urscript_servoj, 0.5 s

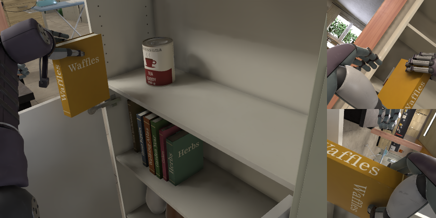R joints 37 -20 64 89 -18 39 -61, 537 -144 497, 83 -42 -37, 44 90 -4, 29, tips 16 19 139, 21 64 141, 4 63 140, -12 62 136, -28 61 120. L joints 4 -2 6 95 86 62 -32, 501 56 421, -13 -99 -4, -90 14 -42, 114, tips 15 24 137, 21 -109 141, 4 -109 141, -13 -110 136, -28 -111 118. Torso joints 269. Camera -274 -501 753, 87 12 -48, 10 -99 -7
servoj([0.6519, -0.3564, 1.1231, 1.5506, -0.3120, 0.6812, -1.0563]) # right
rq_move(190) # right
set_thumb([0.016, 0.019, 0.139]) # right
set_index([0.021, 0.064, 0.141]) # right
set_middle([0.004, 0.063, 0.140]) # right
set_ring([-0.012, 0.062, 0.136]) # right
set_little([-0.028, 0.061, 0.120]) # right
servoj([0.0737, -0.0315, 0.1097, 1.6631, 1.5032, 1.0807, -0.5562]) # left
rq_move(0) # left
set_thumb([0.015, 0.024, 0.137]) # left
set_index([0.021, -0.109, 0.141]) # left
set_middle([0.004, -0.109, 0.141]) # left
set_ring([-0.013, -0.110, 0.136]) # left
set_little([-0.028, -0.111, 0.118]) # left
set_torso([0.269])

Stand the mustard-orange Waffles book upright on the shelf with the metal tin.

servoj([0.7559, -0.2828, 1.2851, 1.3673, -0.3874, 0.8101, -1.0446]) # right
rq_move(224) # right
set_thumb([0.012, 0.046, 0.132]) # right
set_index([0.020, 0.048, 0.135]) # right
set_middle([0.004, 0.056, 0.138]) # right
set_ring([-0.012, 0.058, 0.135]) # right
servoj([0.0738, -0.0312, 0.1096, 1.6631, 1.5029, 1.0816, -0.5565]) # left
